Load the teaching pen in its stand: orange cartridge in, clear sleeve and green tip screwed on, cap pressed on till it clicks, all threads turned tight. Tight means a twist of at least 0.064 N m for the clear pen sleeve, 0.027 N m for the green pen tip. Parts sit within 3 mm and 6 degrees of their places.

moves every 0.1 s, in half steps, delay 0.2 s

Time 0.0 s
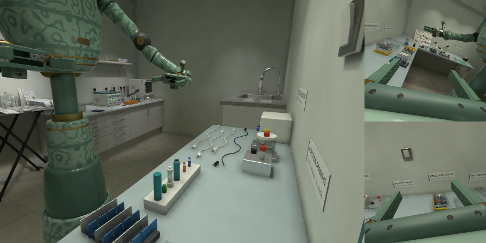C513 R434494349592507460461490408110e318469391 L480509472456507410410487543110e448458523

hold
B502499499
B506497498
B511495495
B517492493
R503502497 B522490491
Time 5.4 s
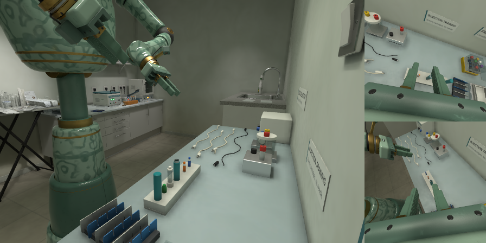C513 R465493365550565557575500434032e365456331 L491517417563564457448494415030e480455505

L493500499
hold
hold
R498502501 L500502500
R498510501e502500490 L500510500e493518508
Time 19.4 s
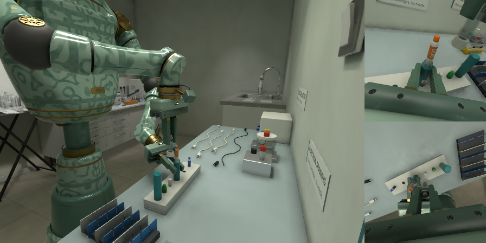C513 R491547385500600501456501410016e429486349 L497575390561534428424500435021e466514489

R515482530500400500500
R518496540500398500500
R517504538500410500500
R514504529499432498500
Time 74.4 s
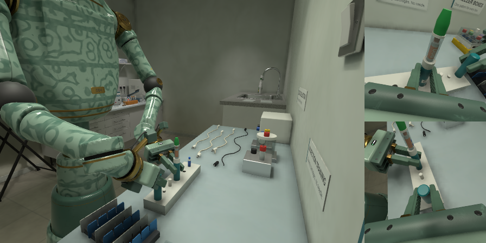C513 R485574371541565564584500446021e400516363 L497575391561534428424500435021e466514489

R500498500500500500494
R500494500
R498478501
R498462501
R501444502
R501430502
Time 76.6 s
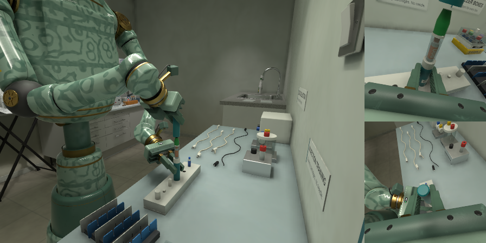C513 R497536398542565564584499446021e405516369 L497575391561534428424500435021e466513489

hold
R500502500
R501508497
R501514497501500497500
R500520500
R500522500500500500500
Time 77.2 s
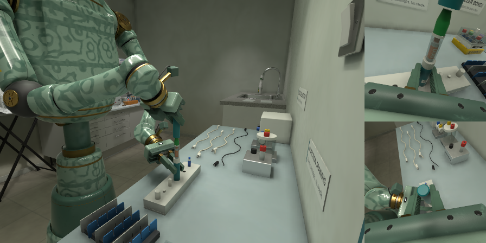C513 R498538397542564564584499447021e405516370 L497575391561534428424500435021e466513489

R500522500e499502512
R500516500
hold
hold
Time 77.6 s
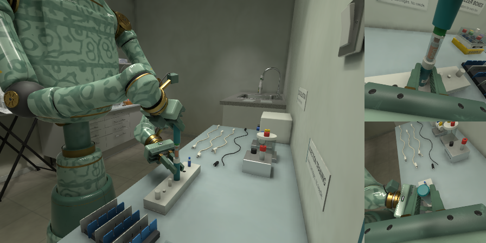C513 R498543397542564564585499447021e404517372 L497575391561534428424500435021e466513489

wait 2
R498500501
R498502501
R498506501
R500506500
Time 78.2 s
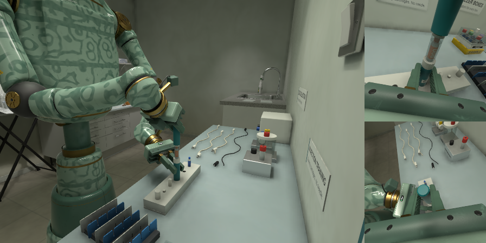C513 R498543397542564564584498447021e404517372 L497575391561534428424500435021e466513489

R500506500
R500504500
hold
hold
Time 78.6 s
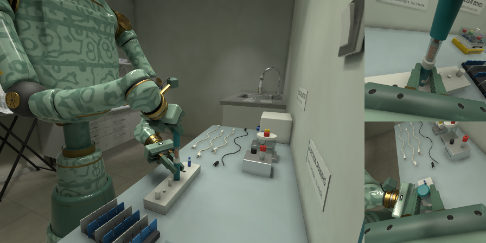C513 R498545397542564564584498447021e404517372 L497575391561534428424500435021e466513489

R500512500
R500526500
R500530500
R500532500
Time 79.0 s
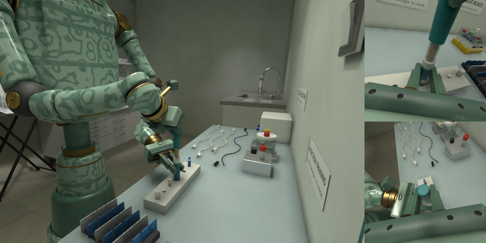C513 R498549397542564564585499447021e404517372 L497575391561534428424500435021e466513489

R500530500
R498524501
R498518501
R500514500
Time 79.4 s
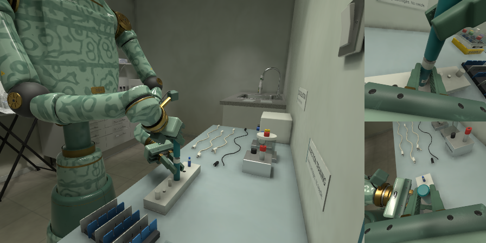C513 R498554397542564564585499447021e404517373 L497575391561534428424500435021e466513489

R499516498
R500520500
R500520500
hold
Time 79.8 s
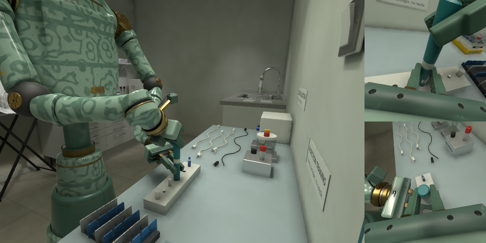C513 R498555397542563565584499447021e404517373 L497575391561534428424500435021e466513488

hold
R497512499
R497506499
R498500501
R498494501
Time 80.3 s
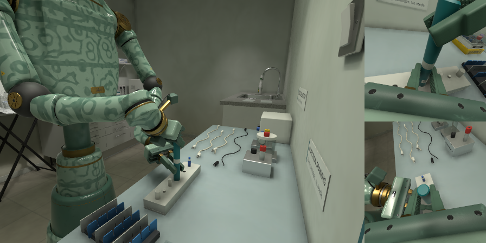C513 R498555397542563565584498446021e404517373 L497575391561534428424500435021e466513489

R497492499
hold
hold
hold
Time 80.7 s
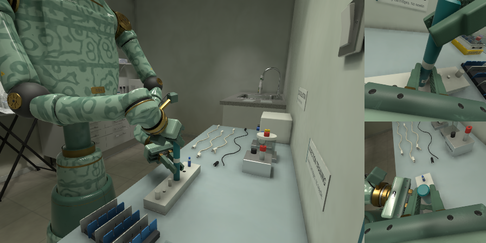C513 R498554397542564564584498446021e404517373 L497575390561534428424500435021e466513489

R500500500500500500500 L500500500500500500500
hold
hold
hold
R498498501500500500524 L500498500500500500525
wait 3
R497496495 L494498505
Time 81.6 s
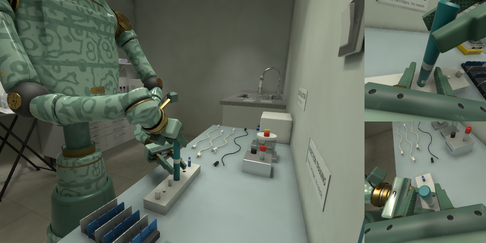C513 R498554397542564564584498446045e404517373 L497575390561534428424500435046e466513489

R490484485 L484494517
R483470475 L475488531
R479460468 L468478539502500499500
R477454467 L461470542
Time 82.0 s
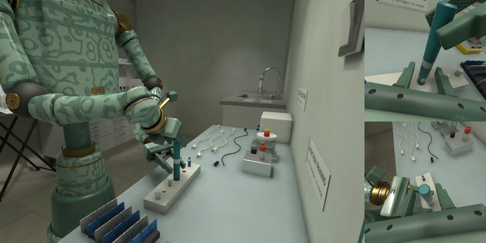C513 R496552395542564564584498446045e402518371 L495574393561534428424500435046e465514494

R475446463 L458460546
R478446466 L462458544
R485456474 L471468535
R490472485 L481480521
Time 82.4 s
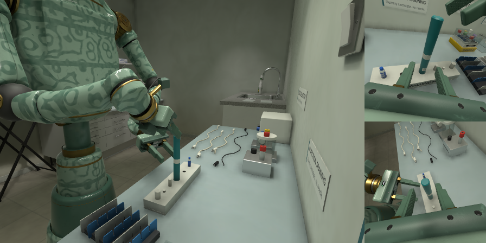C513 R491541387542564564584498446045e398517364 L486566403561534429424500435046e465513507

R495486494 L491492509
hold
L500498500
hold
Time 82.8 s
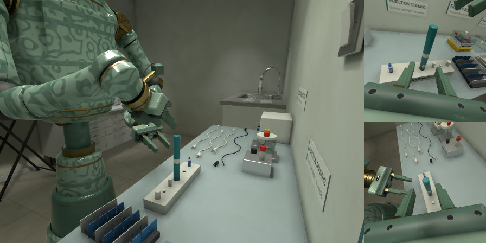C513 R489536384542564564584498446045e397517361 L483563407561534429424500435046e464513510

hold
hold
hold
hold
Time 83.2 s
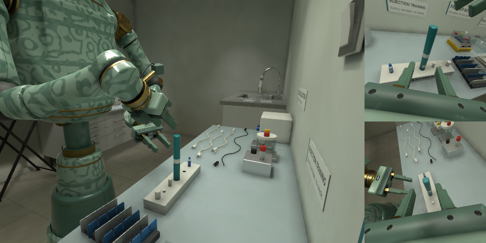C513 R489536385542564564584498447045e397517361 L483562407561534429424500435046e464513510

hold
hold
hold
hold
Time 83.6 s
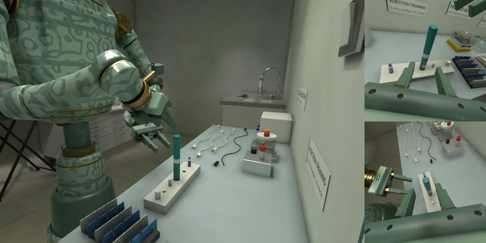C513 R489536385542564564584498447045e397517361 L483562407561534429424500435046e464513510

done
